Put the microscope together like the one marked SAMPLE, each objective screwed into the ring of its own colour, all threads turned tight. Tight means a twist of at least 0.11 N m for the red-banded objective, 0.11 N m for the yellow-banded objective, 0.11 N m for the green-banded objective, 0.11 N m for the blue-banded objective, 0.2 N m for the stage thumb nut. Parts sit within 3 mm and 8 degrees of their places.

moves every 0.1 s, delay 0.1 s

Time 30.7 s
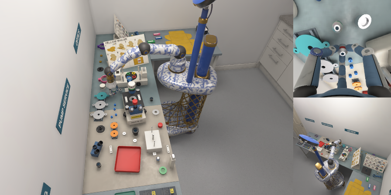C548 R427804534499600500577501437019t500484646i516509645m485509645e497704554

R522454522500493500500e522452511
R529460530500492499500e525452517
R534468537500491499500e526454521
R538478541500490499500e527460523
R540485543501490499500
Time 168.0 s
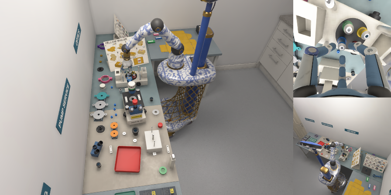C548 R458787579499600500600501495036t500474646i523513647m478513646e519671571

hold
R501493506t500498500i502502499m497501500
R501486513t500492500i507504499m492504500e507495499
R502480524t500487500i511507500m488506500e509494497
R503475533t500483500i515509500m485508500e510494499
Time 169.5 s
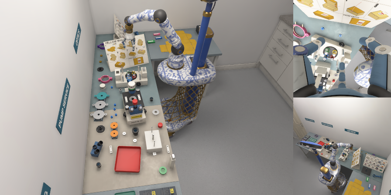C548 R463754635499600500600501501095t500445647i548528647m452528646e525664591

R504475556501498500500e491506527
R505476557500498500500
R505480558500498500500
R505484560500497500500
R505490561501497500500
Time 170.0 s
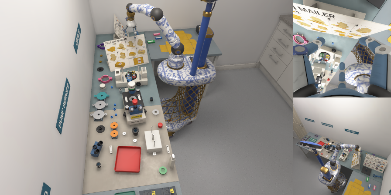C548 R466741666499600500600501505095t500445647i548528647m452528646e519668606

R505496561501498501500
R505506561501498501500
R504517558500498500500
R504530553500498500500
R503540546501498501500
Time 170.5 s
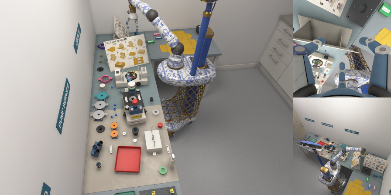C548 R469743702500600500599500510095t500445647i548528647m452528646e511687635

R503548537501498501500
R501554530
R500557523501499501500
R500561517501498501500
R500561511
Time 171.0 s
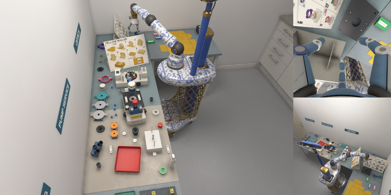C548 R470771719500600499599500514095t500445647i548528647m452528646e509705649

R500560507
R499555504
R499545502
R499530501
R500517500
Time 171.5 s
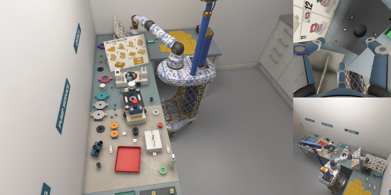C548 R470797722500600500599500515095t500445647i548528647m452528646e508716653

R500511500
R500509500
R500506501
R500502500
hold
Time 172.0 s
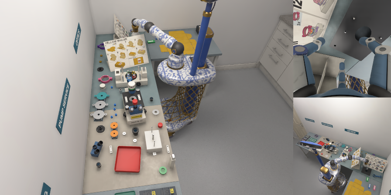C548 R470804723499600500599501515095t500445647i548528647m452528646e507720653

hold
R504509500
R507518501501499500500
R506522501
R502521500
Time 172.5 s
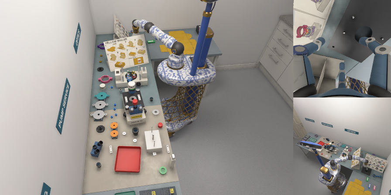C548 R472809723499600501599501515095t500445647i548528647m452528646e507721654

R500517500
R500513500
R500506500
hold
hold
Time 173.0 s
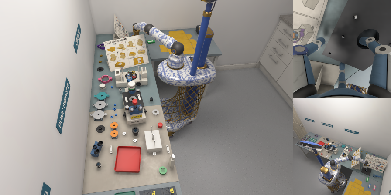C548 R472816723499600501599501515095t500445647i548528647m452528646e507725654

Rt500503500i497499500m503499500
R500500500t500506500i496498500m505497500
Rt500505500i496498500
Rt500505500i496497500m505497500
Rt500504500i496497500m504497500
Rt500504500i496497500m504497500
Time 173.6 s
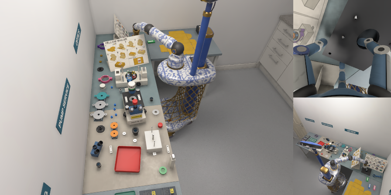C548 R472816723499600501599501515083t500451647i544525647m457525646e507725654

Rt500499500i496498500m500500501
Rt500501500i499500500m501500500
Rt500509499i490494499m511494499
Rt500517497i480488495m522488495
Rt500522495i473484492m528485492
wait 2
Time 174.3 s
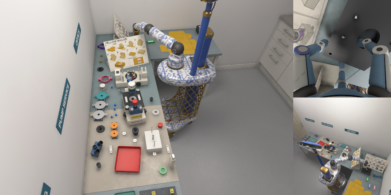C548 R472816723499600501599501515075t500455646i540523646m460521646e507725654

R500488500i473484492m525489493
R500474499t500519496
R500457499500497500500i473484492
R500443498500493499500
R499436496501482499500
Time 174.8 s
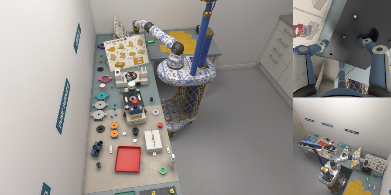C548 R472806723499600500599501517075t500455646i541524647m461521646e507718653

R498436492501470500500
R498436489501461500500i473484492m524490494
R498437486501457499500
R497440482501454499500e505469484
R496446479500454499500
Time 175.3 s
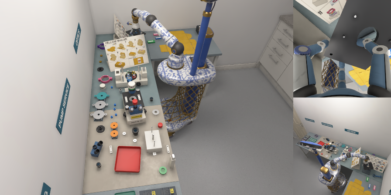C548 R471773718499600501574500567075t500456646i542524647m462521646e511699647

R495451475500454500500m524491494
R495457472501454500500
R494463467501454500500
R493469464500454500500
R492477461500454500500
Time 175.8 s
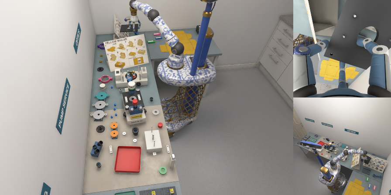C548 R469749704500600501497499600075t500456646i542524647m462522646e516683637

R492483459500455501500
R492490456500455501500
R492494456499454500500
R492500457499454500500
R492504457499455501500
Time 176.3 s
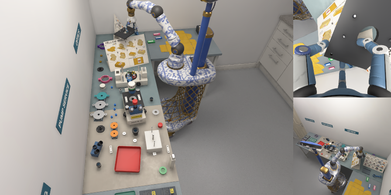C548 R464742679500600501417500555075t500456646i542523647m462523646e523669622

R492507457499455501500
R492510457499455500500
R492513456499454500500
R492514456498454500500t501517496i471485491
R492515455498454500500
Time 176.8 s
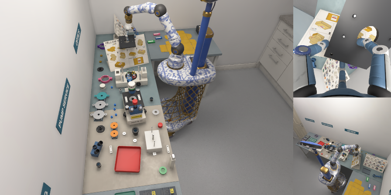C548 R460748656500600502404501473075t500456646i542523647m463523646e528664614

R492517455498455500500
R492518452498455500500
R491519449498454500500
R490521447498456500500
R490523446499458500500
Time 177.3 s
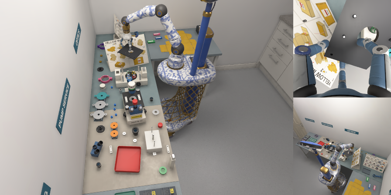C548 R456758632500600502450501413075t500456646i542524647m462523646e528663610

R490524444499461499500
R490524445498468499500
R491525449498480499500t501516497i471486491m523491495
R493523457499491499500
R495517471
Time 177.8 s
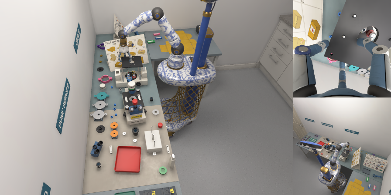C548 R450773600500600501513501401075t500457646i542524647m462523646e518669604

R497510484499500500500
R499507491
R500506493
R500504496
hold
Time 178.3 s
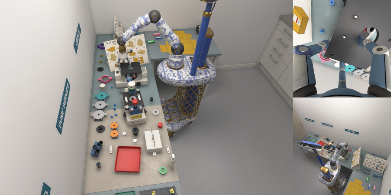C548 R448780592499600501514501401075t500457646i542525647m462523646e515671602

hold
hold
R499500502498502495500
R498502504496505491500t501515497m523492495
R498505504496504493500
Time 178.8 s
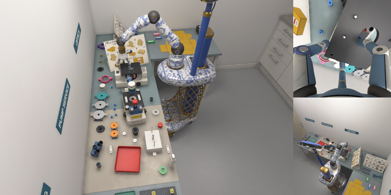C548 R448781593504600498511498401075t500457646i542525647m462523646e512673603

R500506502498502496500
R501506500
R500507500
hold
R501500500
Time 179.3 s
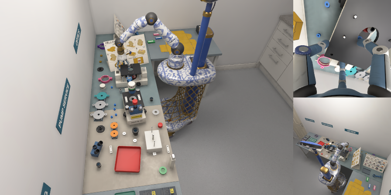C548 R448785594507600497509496400075t500457646i542525647m462523646e509676604

R501498500
hold
R500499500
R500504500
R501509500t501514498m524493495
R501506500
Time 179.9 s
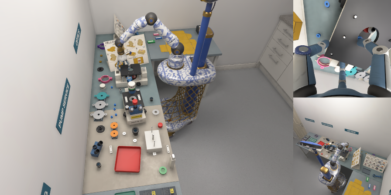C548 R448786594507600497509496400075t500457646i542525647m462523646e509676604

hold
hold
R501499500t501515497
R501499500502501499500t501511498i478489494m517494497
Rt500504499i492496499m506498499
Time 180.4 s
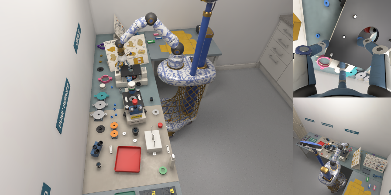C548 R448787594506600497508497400075t500457646i542524647m462524646e509676604

Rt500499500i501500500m499500500
Rt500499500i501501500
Rt500498500i501501500m499501500
Rt500497500i503502500m498501500
Rt500493500i505503500m494503500
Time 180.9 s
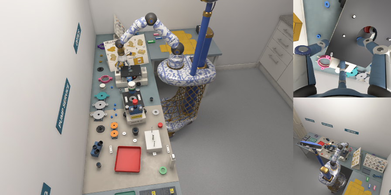C548 R448787594507600498508497400079t500454646i544526647m460524646e509676604

Rt500491500i507504500m491505500
Ri504502499m490505500
Ri501500499m491504500
Rm493503500
Ri499499500
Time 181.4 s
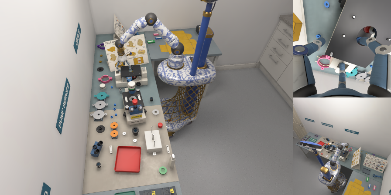C548 R448787594507600498508497400097t500445646i548528646m450529646e509676604

Rm498500500
Rm503498500
Rm504498500
R500497500
R500488500
R501477499t500501500i497499500m503498500
R509471490t500507500i492496500m507496500
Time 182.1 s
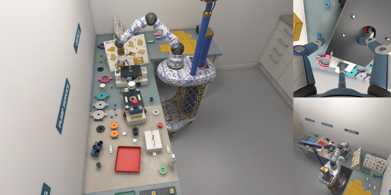C548 R448783594507600498508497400095t500445646i548527646m451528646e511674603

R518470478t500510500i489494500m511494500
R527473467500502500500t500510500i490494500m511494500
R534476461500504500500t500511500i490494500m511494500
R537479458501504501500t500511500i490494500m510494500
R537482457501504501500t500512500i490494500m510494500
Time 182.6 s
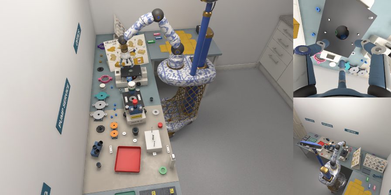C548 R461769579505600498504498400065t500459647i535520647m465520646e526663596

R537483456501505501500t500512500i491495500m510494500
R538484457500506501500t500505499i494496499m506497499
R539484456500506501500t500501500i499499500m500500501
R538485456500505500500t500501500i499500500m500500501
R537486456501505500500t500508498i491495497m509495497
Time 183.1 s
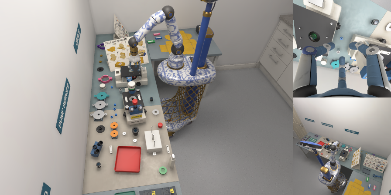C548 R479761557502600499495499400043t500470646i525514646m474515646e540657590

R538487456501505501500t500501500i499499500m502499500
R538488456500504501500t500504499i495497498m506496498
R537490457499503500500t500498502i504502502m497501502
R532495463499502500500t500499501m498501501
R526499470500501500500
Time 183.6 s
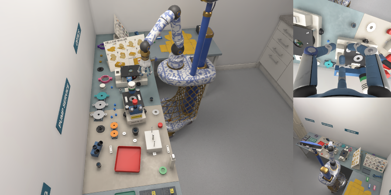C548 R501754531500600500487500401035t500474646i522513646m478512646e550655585

R516503481
R508506490
R503505497
hold
hold
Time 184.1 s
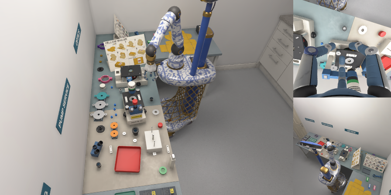C548 R508756524500600500486500401039t500473647i524514647m476513647e549655583

hold
B500502500
B500509500
B499519500
B498528500
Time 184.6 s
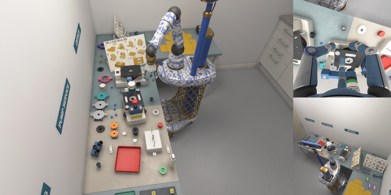C548 R508755521500600500486500401039t500473647i524514647m476514647e550655580

B498535500
B498539500
B498541500
B498540500
B498537500
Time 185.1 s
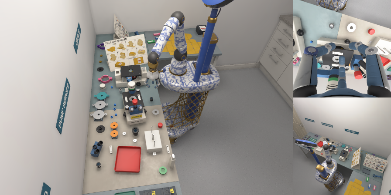C548 R512756500500600500487500401039t500473647i524514647m476514647e554655559

B498530500
B499522500
R500499501 B499514500
B500507500
B501510501
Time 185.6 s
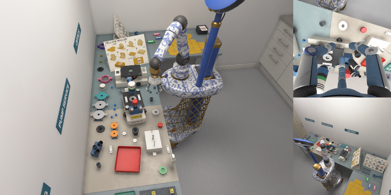C548 R514756489500600500486500401039t500473647i524514647m476514647e556655549

B502520501
B503532500
B503538500
B503538501
B503532501
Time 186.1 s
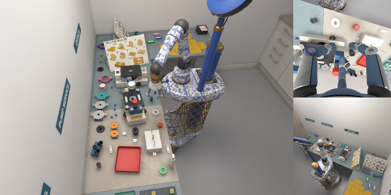C548 R515755473500600500487500401039t500473647i524514647m476514647e557655532

B502523500
B501512500
hold
hold
hold
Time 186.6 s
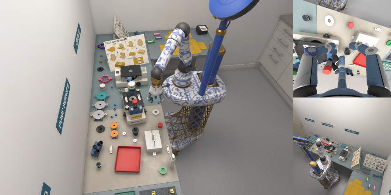C548 R516755467500600500487500401039t500473647i524514647m476514647e557655526

hold
hold
hold
R493505492
R485511482500502500500
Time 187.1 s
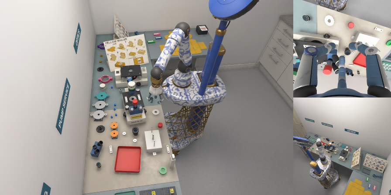C548 R515756465500600500487500401039t500473647i524514647m476514647e555656525

R477518472500507500500
R471521465500513500500
R467524461500519500500
R465526459500523501500
R465529459499526501500
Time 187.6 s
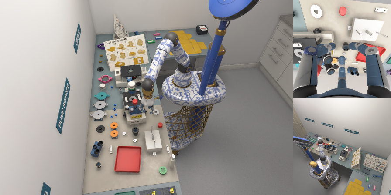C548 R499768447501600501461501408039t500473647i524514647m476514647e535668509

R466531460499527502500
R469536463499527502500
R473541466499526501500
R477547472499524501500
R482551479499520501500
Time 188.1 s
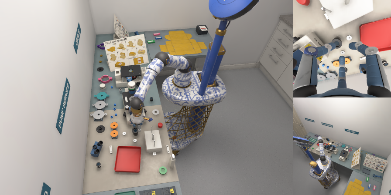C548 R483789428501600501422501437039t500473647i524514647m476514647e523692489

R488548486499514501500
R493541493499508501500
R497529497499504501500
R499517499
R500507500
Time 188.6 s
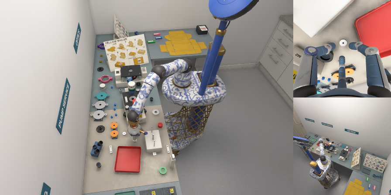C548 R480807423500600500414501449039t500473647i524514647m476514647e520705482

hold
R500500500
hold
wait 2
R498509500
R496518500
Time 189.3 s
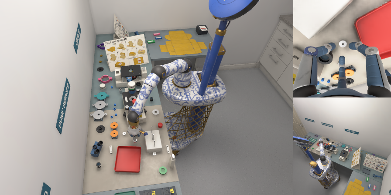C548 R480809423500600500414500449039t500473647i524514647m476514647e520706482

R496522499
R499520500
R500516500
R500512500
R500507500
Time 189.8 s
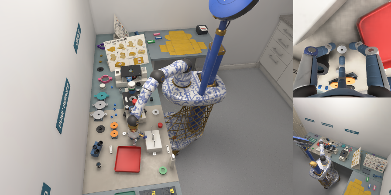C548 R478820423500600500414500449039t500473647i524514647m476514647e518714480

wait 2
Rt500503500i497498500m502499500
Rt500505500i495497500m504498500
Rt500505500m504498500
Rt500505500i495497500m504498500
Rt500505500i495497500m504498500
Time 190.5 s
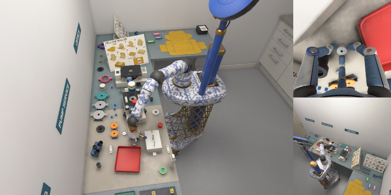C548 R478820423500600500414500449030t500477647i520511647m479512647e518714480

Rt500505500i495497500m504498500
Rt500505500i495497500m504498500
Rt500504498i493496497m506497497
Rt500513493i483490489m517490490
Rt500521488i473485481m526485482
